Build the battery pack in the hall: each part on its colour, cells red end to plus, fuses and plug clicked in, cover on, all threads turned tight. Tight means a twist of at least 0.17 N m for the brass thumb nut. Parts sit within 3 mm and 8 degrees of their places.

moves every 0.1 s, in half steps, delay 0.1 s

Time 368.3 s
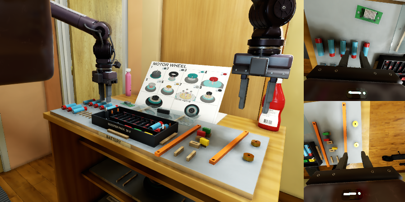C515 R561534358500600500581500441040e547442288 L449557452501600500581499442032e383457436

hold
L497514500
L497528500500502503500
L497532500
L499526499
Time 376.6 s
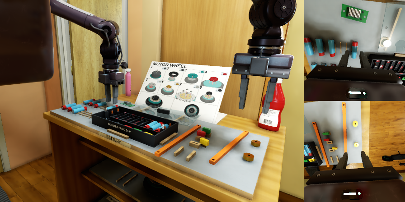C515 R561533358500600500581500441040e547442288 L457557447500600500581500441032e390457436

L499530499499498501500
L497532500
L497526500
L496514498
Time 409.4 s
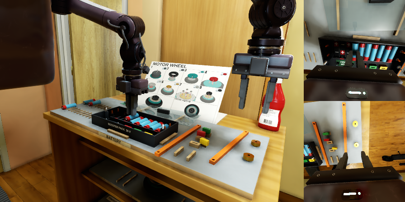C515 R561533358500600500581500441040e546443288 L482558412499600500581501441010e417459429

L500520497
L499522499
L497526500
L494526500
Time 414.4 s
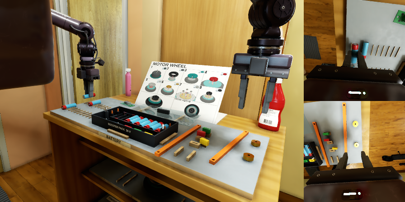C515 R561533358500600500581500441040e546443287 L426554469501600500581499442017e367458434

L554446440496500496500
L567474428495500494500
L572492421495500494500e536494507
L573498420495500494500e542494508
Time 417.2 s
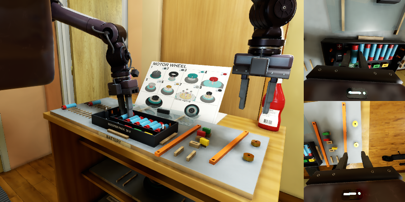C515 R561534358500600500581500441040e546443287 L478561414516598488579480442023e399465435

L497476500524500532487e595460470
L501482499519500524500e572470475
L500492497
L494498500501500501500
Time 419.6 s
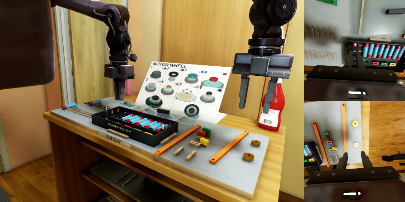C515 R561533357500600500581500441040e546443287 L468547426501600501581500441010e400454434

L430498580
L430500577
L429500576
L427498575
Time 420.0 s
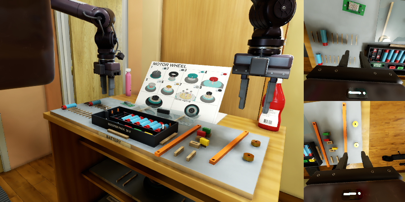C515 R561534358500600500581500441040e546443287 L453547443500600500580500441031e384453435

L426500576e458498495
L430512575
L439526567
L460544542
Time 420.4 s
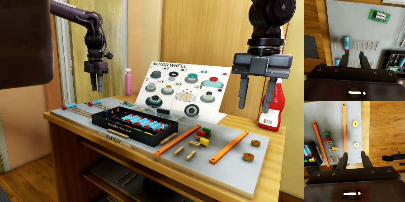C515 R561533358500600500581500441040e546443287 L437549460500600500581500441031e373454434

L482550519
L493532504
L499508499
hold
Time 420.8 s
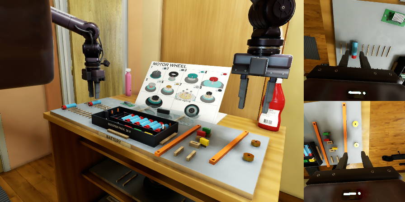C515 R561534358500600500581500441040e546443287 L434557465500600500580500441031e371458435

hold
L497514497499498499500
L497530497
L497534497499498501500
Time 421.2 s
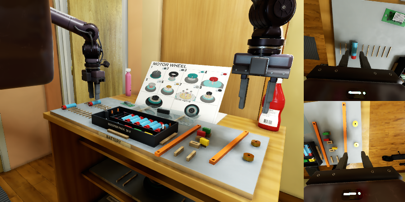C515 R561533358500600500581500441040e546443287 L433559464501600500581499441031e371459435

L499526499
L499514496
hold
hold
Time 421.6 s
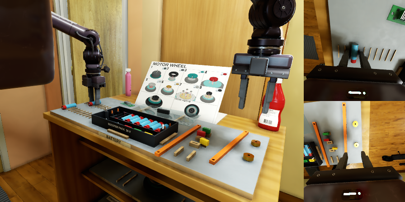C515 R561534358500600500581500441040e546443287 L434564464500600499581500442031e373462435

L499498499500500500469
hold
hold
hold
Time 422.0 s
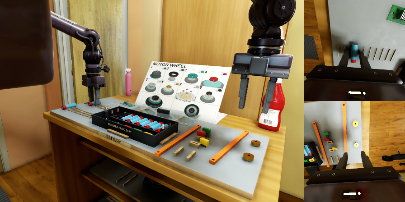C515 R561533358500600500581500441040e546443287 L434564464500600499581500442031e373462435

hold
hold
hold
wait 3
L499466499e500480497
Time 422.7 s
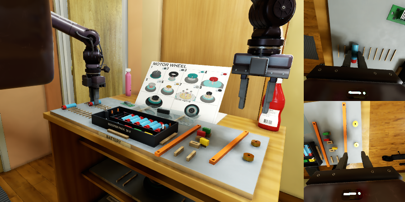C515 R561533358500600500581500441040e546443287 L434564464500600499581500442017e373462435

L502432493
L515416478500500497500
L530420462496500496500
L548444443495500494500
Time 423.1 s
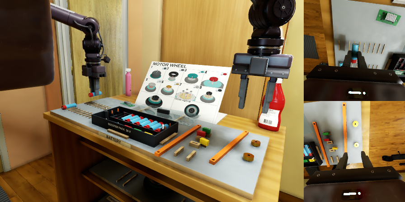C515 R561533358500600500581500441040e546444287 L436550461502600499581498442017e371456434

L561472428495500494500e528490504
L566490421493500493500e532496506
L569496421493500490500e537498505
L566498421493500490500
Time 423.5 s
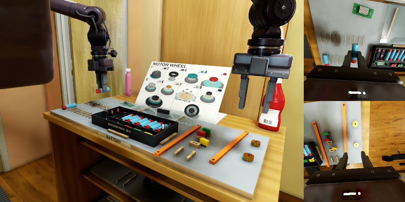C515 R561534358500600500581500441040e546443287 L450544446506600495581492442017e375454434

L566496421495500491500
L566498421493500493500
L564504422493500493500
L559526428495500491500e549520504
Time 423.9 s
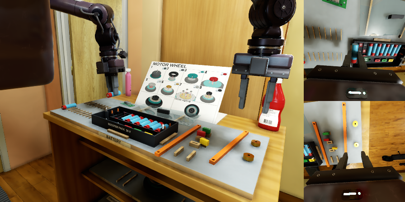C515 R561533358500600500581500441040e546443287 L465544428512599490581484443017e383455435

L548546440495500491500e550524501
L527556464
L509554486
L500534497
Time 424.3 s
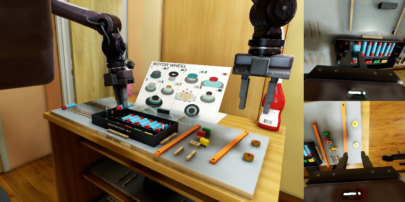C515 R562534358500600500581500441040e546443287 L474555418516598487580480443017e393460436

hold
hold
hold
hold
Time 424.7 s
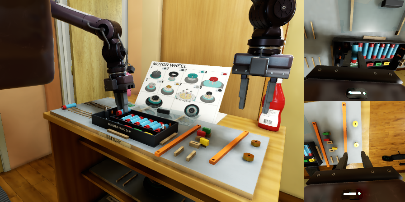C515 R561534358500600500581500441040e546443287 L474557418517598488580479443017e394462436

hold
L496500501
hold
L494498500
hold
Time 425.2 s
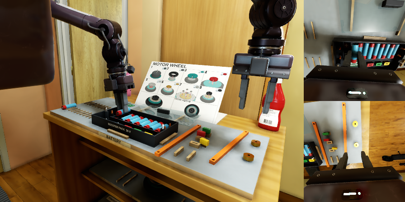C515 R561534358500600500581500441040e546443287 L474558418517598488580479443017e394462436

hold
hold
L497512500
L499524499499502499510
L499518499499502499506
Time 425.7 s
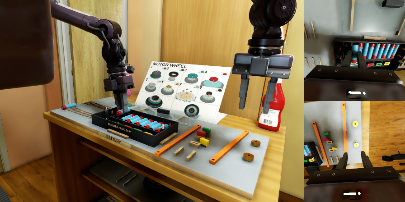C515 R561534358500600500581500441040e546443287 L474559418516598488580479443017e394463436

hold
hold
L496496498503500503500
L496486498515500519500
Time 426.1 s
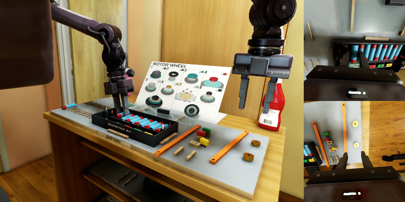C515 R561534358500600500581500441040e546443287 L474561418517598487579479443024e394464436

L499476499525500531486
L501480499519500524500
hold
L494498500501500501500
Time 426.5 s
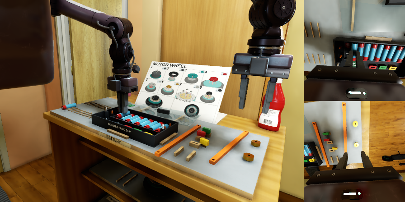C515 R562534358500600500581500441040e546443287 L474558418501600499581499441008e406460433

L493500501
L496508501
L499516499
L499520499e513508496
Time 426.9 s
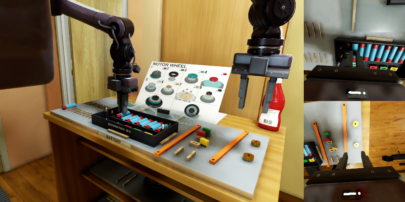C515 R561533358500600500581500441040e546443287 L474558418500600500581500441008e407460433

L497522500e507508499
L496524498e507512499
L496528498
L496530498
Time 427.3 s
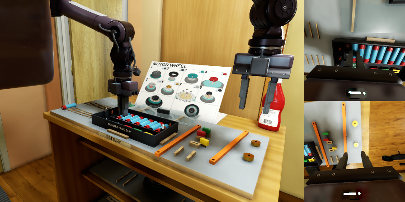C515 R561533357500600500581500441040e546443288 L474561418501600500581500442008e408461433

hold
hold
L493492501499506501500
L484456504499516501523
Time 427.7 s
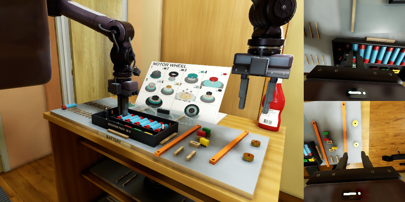C515 R561533357500600500581500441040e546443288 L474561418500600500581500442008e408461433

L467430514500542497500
L445430520500568497500e439444504
L435456524500582500500e442454502
L434482528500586500500e446472500
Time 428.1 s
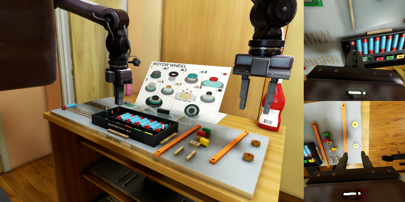C515 R562534358500600500581500441040e546443287 L468549421501600500559499420014e399453434

L436496531500588500500e446482500
L438498533501590501500e445484499
L436500531501590501500e448488496
L435500530500588500500e446490495
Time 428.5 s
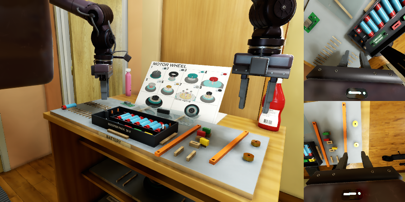C515 R561534358500600500581500441040e546443288 L454547428500600500497500400031e386447433

L435498527500588500500e445492493
L435500527501590499500e441510494
L435500530500590500500e442514493
L436500531501590501500e445510490
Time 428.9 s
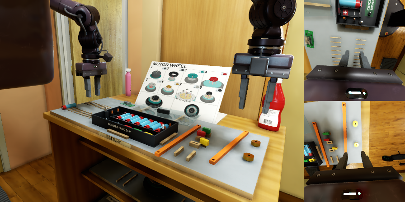C515 R561533358500600500581500441040e546443287 L440547434501600500435500424031e372447432

L436500531503590500500e444520489
L436500528500588500500
L436498528500588500500
L438500530501590499500
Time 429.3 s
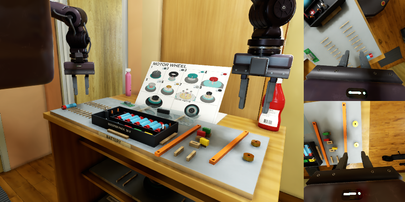C515 R561533358500600500581500441040e546443287 L426547441500600499402500482031e358451429

L436510528503590500500e454526482
L441522527501584501500e464530487
L458542519500560500500e479534495
L476554509500532500500e494532503
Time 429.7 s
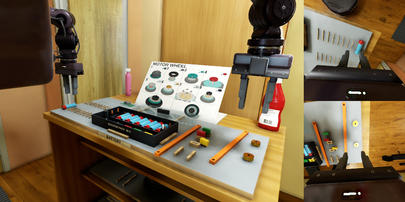C515 R561533358500600500581500441040e546443287 L413550448501600500411501546031e347456425

L489536502501514501500e505520506
L499510499
hold
hold
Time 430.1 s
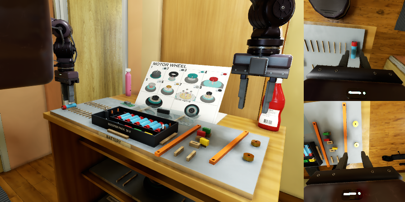C515 R561533358500600500581500441040e546443288 L410558449500600500419500559031e346461425

hold
hold
hold
L501498499
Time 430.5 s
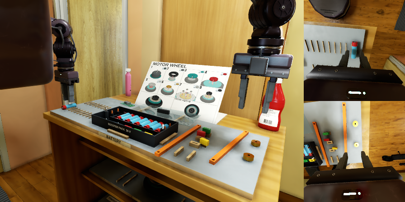C515 R561533358500600500581500441040e546443288 L410557449500600500419500559031e346461425

hold
hold
hold
L497514497
L496528496e505518506
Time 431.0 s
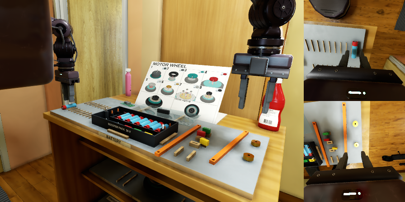C515 R561533358500600500581500441040e546443288 L410557449500600500419500559031e346460425

L497530497e510520508
L497526497500498500500e508516506
L500514497
hold
